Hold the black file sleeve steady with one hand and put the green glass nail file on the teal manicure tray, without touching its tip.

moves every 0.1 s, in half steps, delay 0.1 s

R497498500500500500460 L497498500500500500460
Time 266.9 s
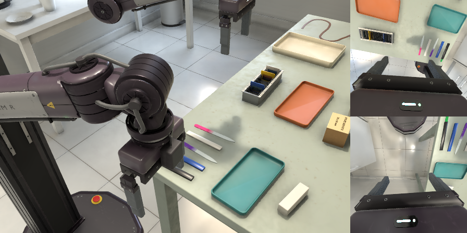C540 R488613336500600500554500584110e398570348 L534599440500600500446500416110e451572457

R496500501497494500460 L492500496500500497460
R497502502494484499460 L487502489499500496460
R497498500500500500500 L497498500500500500500
R496496498
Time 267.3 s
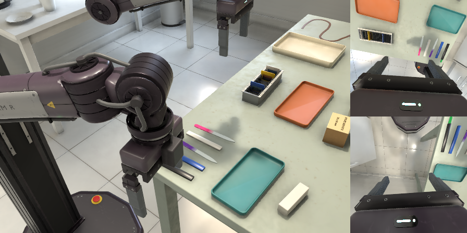C540 R487614336500600498549502587108e398570348 L533600439501600500446501416108e450573457

R497498500502504499460 L501496502500500500460
R497500500500500500460 L497498500500500500460
R497498500500500500460 L496498501500500500460
R497498500500500500471 L494498499500500500467
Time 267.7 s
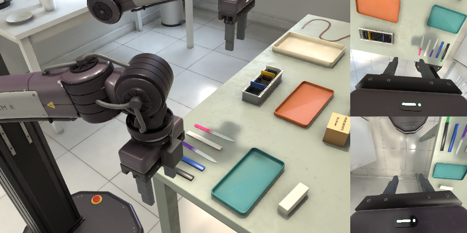C540 R487614336500600499553501585050e398570348 L534599440501600500446500416050e451572457

hold
L497498500
R497502500498494497500 L496500498500500497500
R502508499494482495500 L492506493500498493500
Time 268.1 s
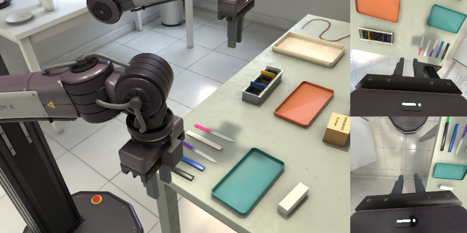C540 R488614336501600498551501586028e398570348 L534599439501600500446501416024e450572457

R504514502490468493500 L483514487500496490500
R509516506487454492500 L475520479499500486500
R515518511485444493500 L470524472500502483500
R521518515486442495500 L467524472500504483500
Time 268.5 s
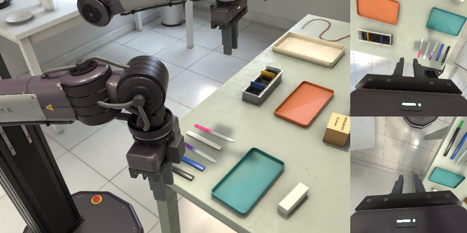C540 R490618337507599490520508598028e396571345 L529604435511599500447506416024e441574458

R521512519486442498500 L466522470501504484500
R518504524484444502500 L463514470501504487500
R514498527485444506500 L460508470500504490500
R510494527484442509500 L458506469500502493500
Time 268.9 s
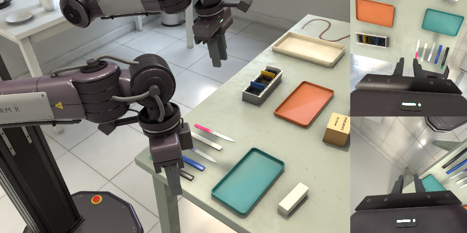C540 R495619342511598483477519595028e399569342 L521608429521598500445512417024e430575460

R510494527483442507500 L456504467500502493500
R510496527485444506500 L458502469500502493500
R510496527486444508500 L458502469498500494500
R508498529486444508500 L458504469498500494500
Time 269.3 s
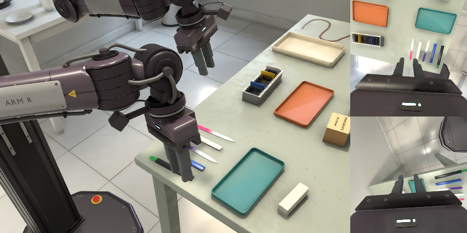C540 R498619348514596477441527576028e402567340 L514609423526597499445514418024e425574466

R507500530486444508500 L458506469498500494500
R507500530486442508500 L458508469495500494500
R504500529486442508500 L456510470495500494500
R504502529486444508500 L456510470494500492500
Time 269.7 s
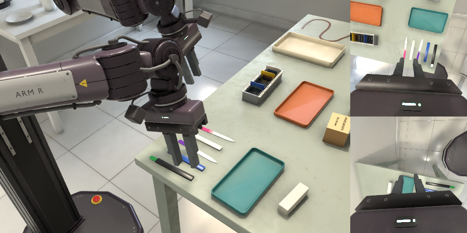C540 R500619355520594473411529534028e406564339 L503611415531595496446515417024e422570475

R504502529486444508500 L456512470494500492500
R502502530486442508500 L458512469491502491500
R501502532486444508500 L459514471491502491500
R499500533486444508500 L456516470491502491500e471492504
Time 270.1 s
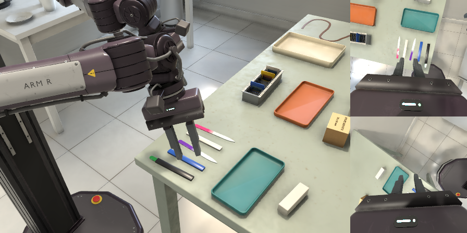C540 R501620361525593472403525495028e409562337 L496614410536593491446513417024e419568479

R498502534485442511500 L457514472489502491500e456492497
R498502534484444509500 L454514471487502492500e444490494
R496500538484444509500 L454514474488504494500e441484494
R493498542484444509500 L453514473486506495500e439480495
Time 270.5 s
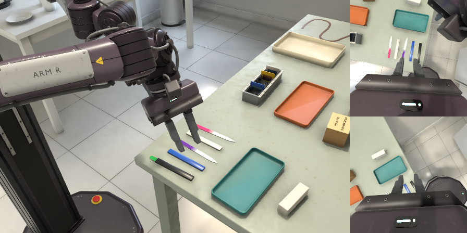C540 R501621369531591473414515452028e413559336 L486617404541589483445510417024e411566481

R495500544486448508500 L458514473486504498500e448480496
R494500539489458508500 L466510480488504501500
R495498531490470507500 L474506484491504501500
R497500522494480505500 L482504489493504500500
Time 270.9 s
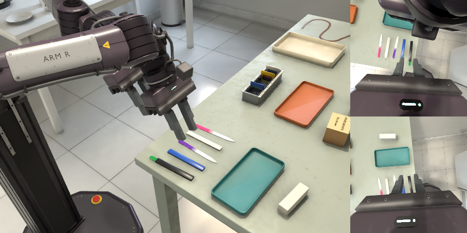C540 R500621379534591475438502422028e419555339 L478620398541587473443502418024e398561480

R498498514497488502500 L488502494
hold
R496498501 L496498498
hold
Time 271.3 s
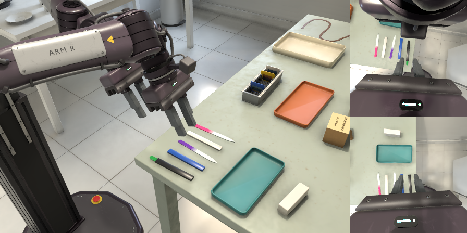C540 R501621381534591475442500418028e420555339 L477621398541587471442500419024e397560481

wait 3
L496498501
R494498499
hold
hold
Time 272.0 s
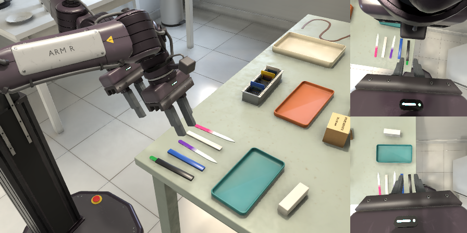C540 R500621381534591475442500419028e419555339 L476621398541587471442500419024e397560481

hold
R499500498 L497502500
R497510500e502512499 L497510500e500516497
R497524500e502528499 L497524500e500530497
R497536500e500538500 L497536500e502540499
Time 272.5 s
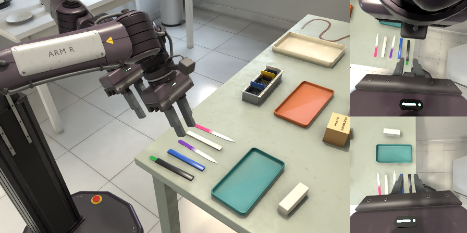C540 R500623381534591476442500419028e419558339 L476623398541587471442500419024e397563481

R497546500e502538499 L499546498e500542497
R497550500e502538499 L499548498e500542497
R499542498e500538497 L497542500e500540497
R497536500e500538497 L497538500e500540497
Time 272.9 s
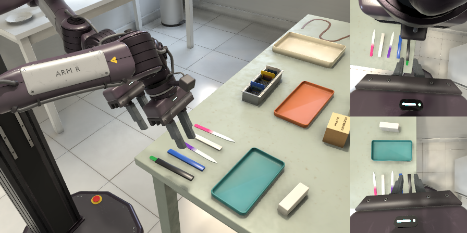C540 R500633381534591475442500419028e419566339 L476633398541587471442500419024e397572481

R497536500e502538499 L497538500e502540499
R497538500e502538499 L497538500e502540499
R497538500e502538499 L497538500e502540499
R497536500e502538499 L497536500e502540499
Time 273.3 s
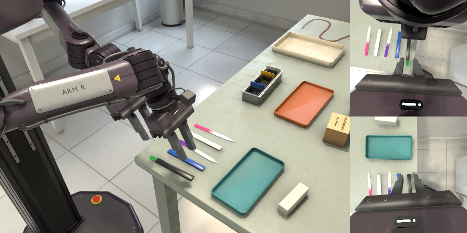C540 R500642381534591475442500419028e420575339 L476642398541587471442500419024e397580480

R497534500e502538499 L497534500e502540499
R497536500e502538499 L497536500e499540498
R497536500e500540500 L497536500e499540498
R497534500e500540500 L497536500e502540499
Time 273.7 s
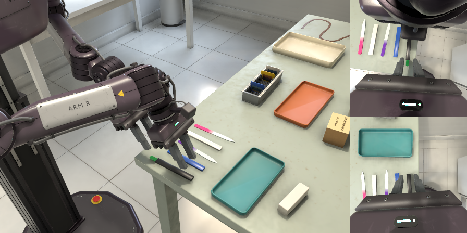C540 R500649381534591475442500419028e420582339 L476649398541587471442500419024e397587480

R497528500e500540500 L497528500e503540500
R497516500e500530500 L497516500e503530500
hold
hold
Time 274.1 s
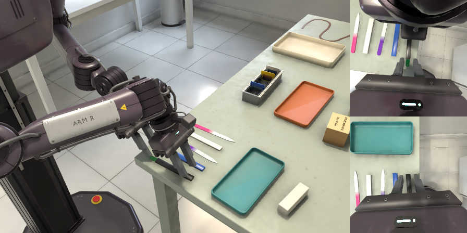C540 R500656381534591475442500419028e419590339 L476655398541587471442500419024e397595481

hold
hold
hold
R503512500 L502514499
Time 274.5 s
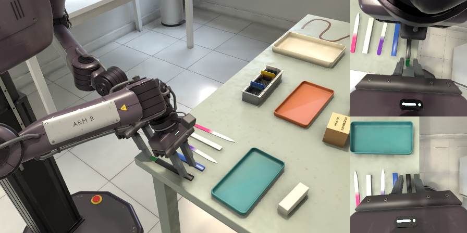C540 R500655381534591475442500419028e419590339 L476655398541587471442500419024e397595481

R504522499500498497500 L503526498498498501500
R503524498 L502528499
R500520497 L499524498
R497514500500500500500 L497516500
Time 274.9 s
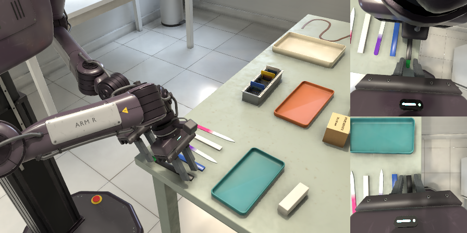C540 R501660380535590476442501418028e420589339 L477661398540587471442500418024e397595479

R497510502 L498510501
hold
hold
hold
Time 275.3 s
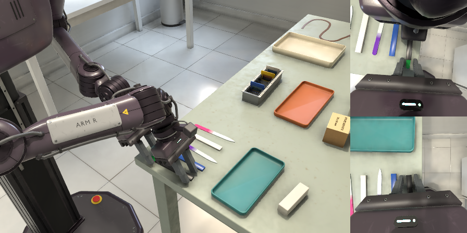C540 R501662381535590476443500418028e421588339 L477662397541586471442500418024e397595479

hold
R499498498500500500481 L497502500501500502493
L496500501500502500483
hold
hold
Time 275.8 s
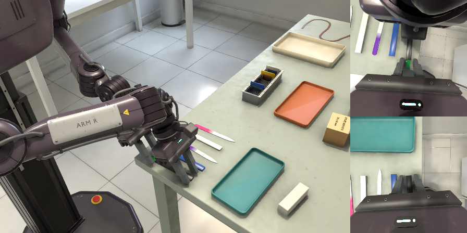C540 R501662381535590476443500418023e421588339 L477662397541586470442499419024e396595479

hold
R496500498 L496498498
hold
R497500500 L497498500
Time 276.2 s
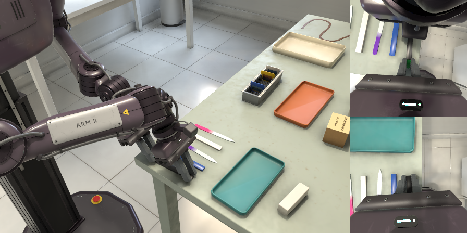C540 R501662381535590476443500418015e421589339 L477662398541586470442500419011e396595479

L492500503500500500495
L486500508
L476498515
L467498522
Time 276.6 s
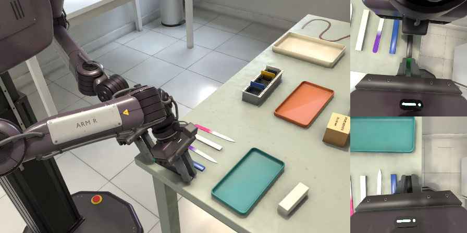C540 R501662381535590476442500418015e421588339 L475662399540587470442499419011e396594480

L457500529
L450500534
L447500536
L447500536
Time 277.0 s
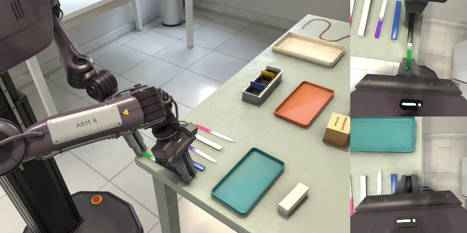C540 R501662381535590476442500418015e421588339 L465662406541586470442499419011e391587487

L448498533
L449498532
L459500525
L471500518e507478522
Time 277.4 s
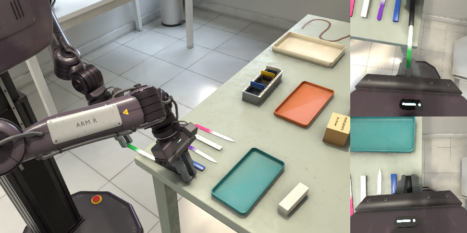C540 R501662381535590476443500418015e421588339 L455662413540586470442499419011e386576494

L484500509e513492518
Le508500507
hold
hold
